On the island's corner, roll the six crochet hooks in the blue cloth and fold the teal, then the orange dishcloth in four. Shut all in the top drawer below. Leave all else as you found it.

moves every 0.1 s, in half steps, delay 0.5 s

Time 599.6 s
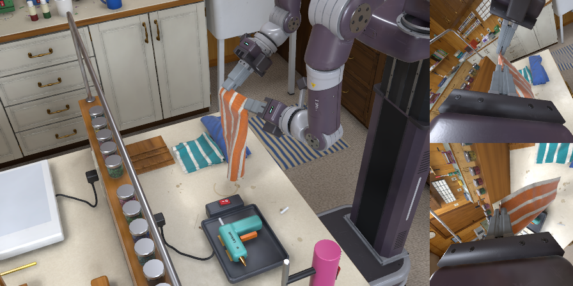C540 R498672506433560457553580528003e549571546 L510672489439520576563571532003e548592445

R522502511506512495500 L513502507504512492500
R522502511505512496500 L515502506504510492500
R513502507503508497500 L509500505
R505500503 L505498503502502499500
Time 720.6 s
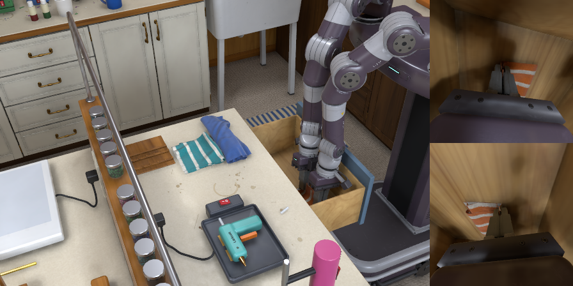C540 R563803543493595471591518537004e571679564 L571803523487598484409482463007e582678532

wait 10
R501498502500500500510
R501498502500500497509 L501500502500498500506
hold
R501500502500500500507 L503498500500500500507
R503500500500500500500
R503498500
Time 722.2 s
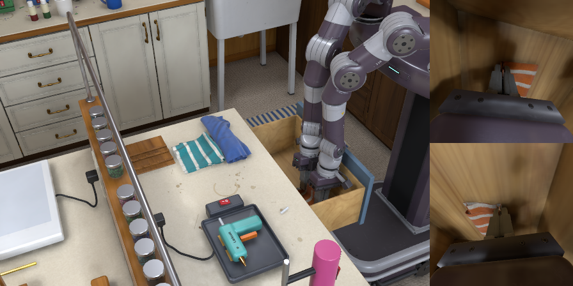C540 R563803543493595471591518537004e571679564 L571803523488598484409483463007e582678532

R504496502500500497500 L503498500502500499500
R505496503502500496500 L506496501503500497500
R508494504502500496500 L508492504502500496500
R511490504502500496500 L509490505502500496500
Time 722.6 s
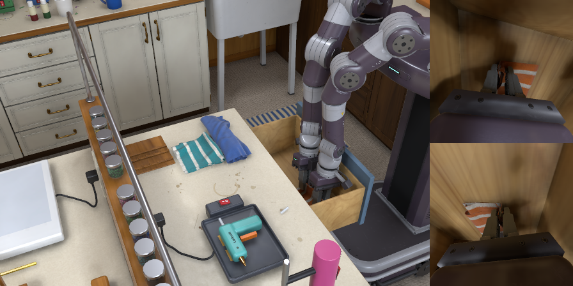C540 R563803543494596471591517537020e570679564 L571803523488598484409483463020e582678532

R511488504502500496500 L511488504502500496500
R510488502502500496500 L510488502502500496500
R510488502502500496500 L510488502502500496500
R508488504 L508488504500500497500
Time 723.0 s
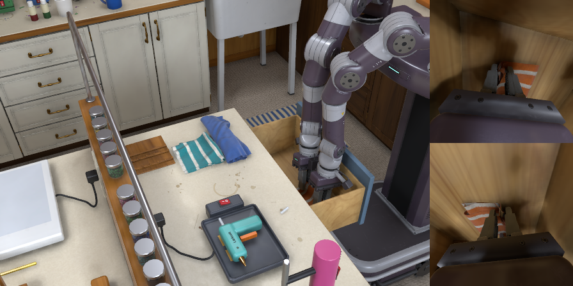C540 R564803544496596472592515537020e570678564 L572803523490598485409485462020e581677531

R507486502500500497500 L508488504500500497500
R507486502500500497500 L508486504500500497500
R505484503502500496500 L507484502500500497500
R504482502 L503482500
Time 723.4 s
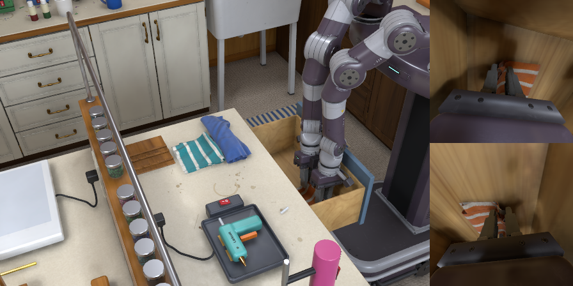C540 R566801544498596473592512537020e569676563 L574801524493599486408488462020e581674531

R501478502500500503500 L500478500501500502500
R497476503499500508500 L497474500501500507500
R491472505499500511500 L496470498499500511500
R488468507499502511500 L493468498499500511500
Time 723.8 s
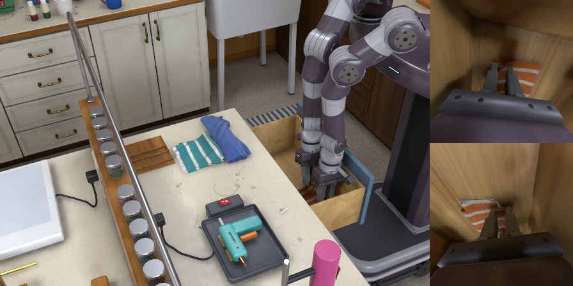C540 R567798545501597474592509537020e568673562 L575798525495599487408490462020e580671532

R485462507499502511500 L491464495499500511500
R485464507499500511500 L489464493499500511500
R491476505501500507500 L495476497
L500492500
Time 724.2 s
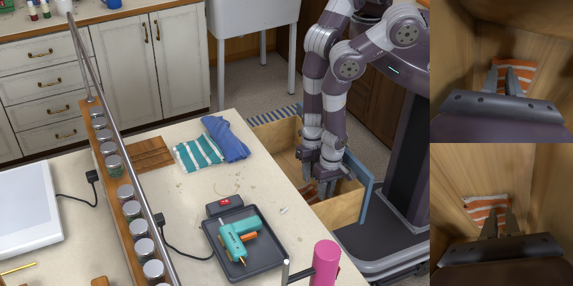C540 R567794545499597474592511537020e569669562 L575794525493599487408489462020e580668532

hold
hold
R491480508501500504504 L495480497504502505504
R482462512505502509507 L489462496509504511507
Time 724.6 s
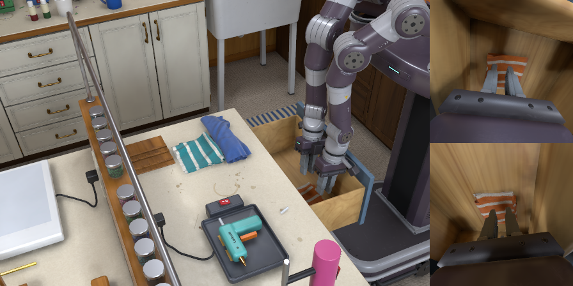C540 R564787547490596473591519537020e569663563 L572787523484598486409480462020e582661531

R477454513506502511500 L486454496510504512500
R477454516508502509500 L488454497512504511500
R473452517508502509500 L486452498512504511500
R471450518506502511506 L483450498510504512506
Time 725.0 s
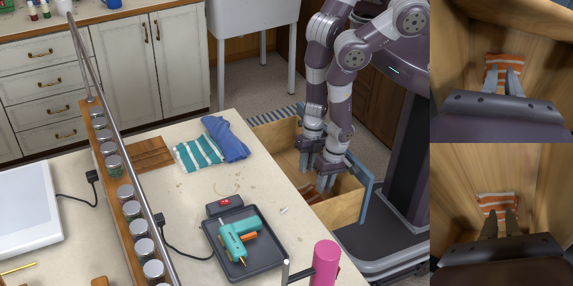C540 R563786547489596474591520537020e569660563 L572786523483598487410480463020e583659530

R472448520502502512500 L482448497506504511500
R471446521499500511504 L482446497502502509504
R469444522498500510500 L480444498499502511500
R469442525498500510504 L479442499499502511504
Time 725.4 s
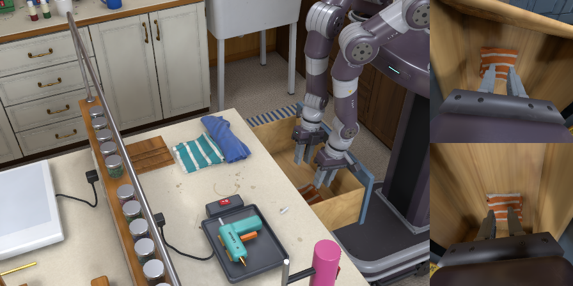C540 R558776550482596478590525536027e568650564 L569776522475597495410475464027e585650524

R467440526496500511500 L476440499499502511500e528452500
R466440525497502512504 L474440500500502510504
R466440525497502512500 L474440500500500510500
R460440524498500510508 L473440498498500510508
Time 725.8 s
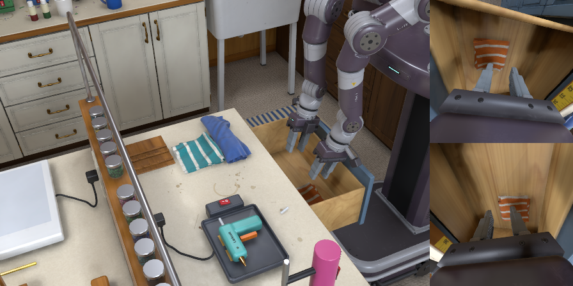C540 R551764554474594479588532536037e566640568 L565764521467594499412469465037e586640522

R458442524499500508500 L468442498498502510500
R458442524502502509508 L468442498499502506508
R455442523502504509500 L465442498499500506500
R451440522502504509509 L461442496498500507509
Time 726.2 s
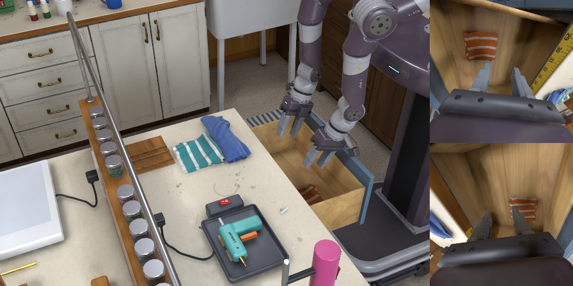C540 R544752560467591476585540535045e564629576 L560752521459591499414461466045e591629522

R449442520502502509500 L459442494498500507500
R451444519502502509500 L462446494499500506500
R469464512502502506500 L475466497
L492488499
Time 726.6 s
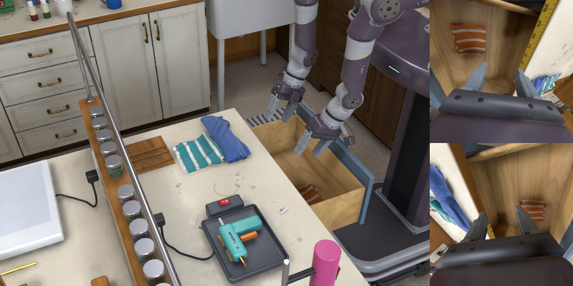C540 R535739565461589476582545534061e563618583 L553739521454589499416456467061e594619522

R500498500
hold
hold
hold
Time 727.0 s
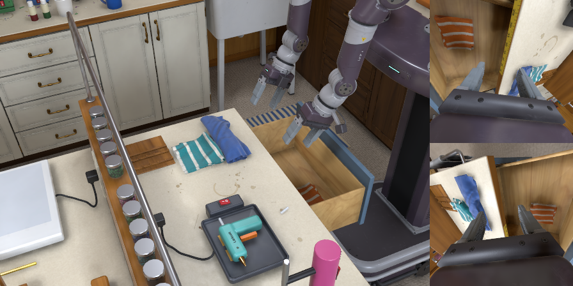C540 R525729569456587477580549533070e564611588 L545728520450587498418452467070e596613522

R503500500
hold
hold
R502498499
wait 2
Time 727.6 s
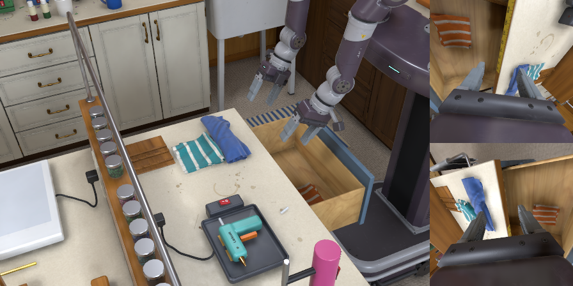C540 R524727569455587478580550533070e564610589 L544727520450587498418452467070e597612522

B503497500
B513490500
L498498501 B526480500
B534474499
B535472499
B529477500
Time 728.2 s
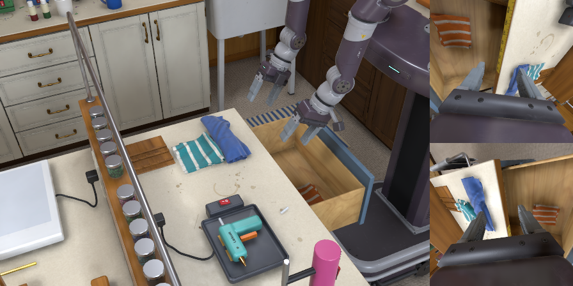C540 R524727569455587478580550533070e564610589 L544727520450587498418452467070e596612522

B517487500
hold
hold
hold
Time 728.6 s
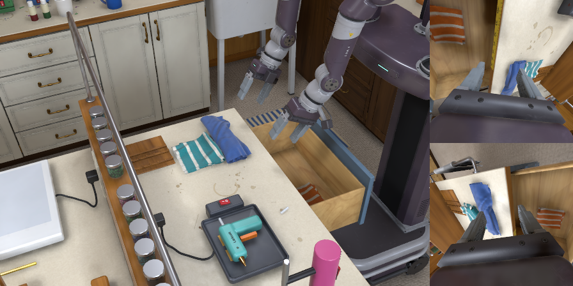C540 R510727573455587478580550533070e548610594 L530727524450587498418452468070e580612527

hold
hold
hold
hold
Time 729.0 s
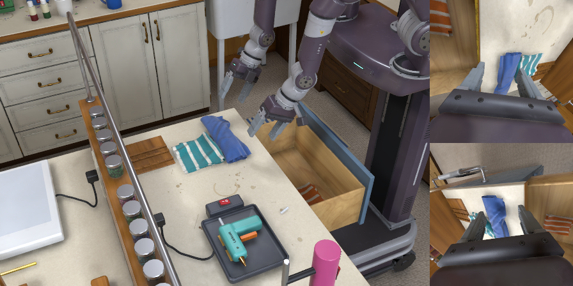C540 R502727576455587478580550533070e544610595 L522727526450587498418452468070e576612528

hold
hold
hold
R488500497504500492505 L488500494500498490505
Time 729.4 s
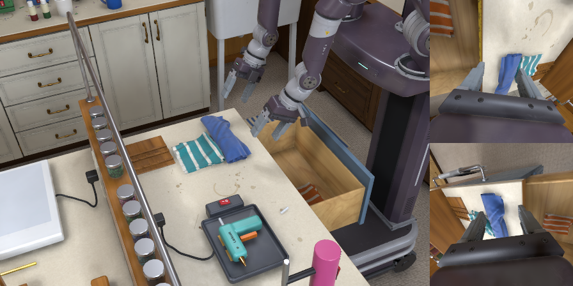C540 R502727576455587478580550533070e543610595 L522727526450587498418452468070e575612528

R476502496509500482510 L477502488501498482510
R471502495511502478500 L476504486502498478500
R472502494509502480505 L476502486502496478505
R478500495507500484500 L479498486501496482500
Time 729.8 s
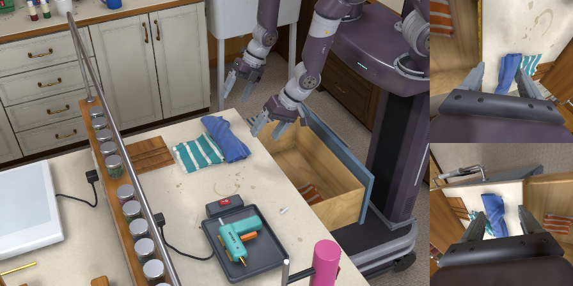C540 R503727575455587478580550533070e543610595 L523727526450587498418452468070e575612528

R483500498506500488500 L487500490502498486500
R489498499505500491500 L492502491501498489500
R489498499504500489500 L491502492501498489500
R482502497506502485500 L487504493502498483500
